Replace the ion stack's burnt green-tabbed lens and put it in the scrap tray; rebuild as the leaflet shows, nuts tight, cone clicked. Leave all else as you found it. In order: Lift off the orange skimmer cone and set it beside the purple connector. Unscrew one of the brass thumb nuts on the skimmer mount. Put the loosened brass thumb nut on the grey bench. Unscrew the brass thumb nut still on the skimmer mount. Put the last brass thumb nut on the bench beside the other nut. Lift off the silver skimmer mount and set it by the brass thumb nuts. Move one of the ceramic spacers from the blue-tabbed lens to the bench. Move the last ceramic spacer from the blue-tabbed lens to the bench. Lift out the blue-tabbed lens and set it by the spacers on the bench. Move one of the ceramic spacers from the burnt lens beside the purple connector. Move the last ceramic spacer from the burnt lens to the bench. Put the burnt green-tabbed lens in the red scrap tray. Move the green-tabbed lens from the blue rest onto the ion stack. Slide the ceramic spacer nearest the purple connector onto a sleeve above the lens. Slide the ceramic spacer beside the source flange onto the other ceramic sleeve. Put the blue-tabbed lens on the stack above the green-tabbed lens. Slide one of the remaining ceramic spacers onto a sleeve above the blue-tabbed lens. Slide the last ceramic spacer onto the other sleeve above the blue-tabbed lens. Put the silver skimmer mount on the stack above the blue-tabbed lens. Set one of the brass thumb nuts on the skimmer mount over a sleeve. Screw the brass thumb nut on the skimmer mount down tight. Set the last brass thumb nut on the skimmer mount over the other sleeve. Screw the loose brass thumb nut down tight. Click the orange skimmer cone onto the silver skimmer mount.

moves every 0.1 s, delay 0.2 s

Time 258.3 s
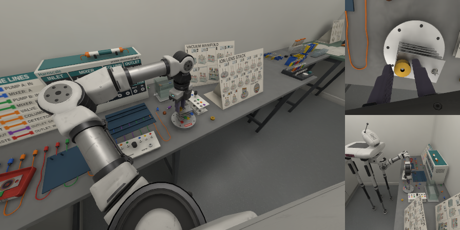C545 R512599359500600501549500587030e436546307

R500500500500444500500e504481493
R500500500500463500500
hold
hold
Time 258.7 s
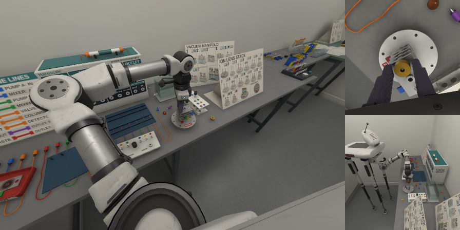C545 R512599359500600501472499596030e438540305

R501500500500500500469
hold
hold
hold
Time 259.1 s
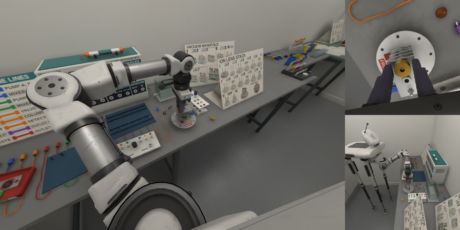C545 R512599359499600501466499594030e438539305

hold
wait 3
R500500500500523500500
R500500500500547500500
R500500500500559500500
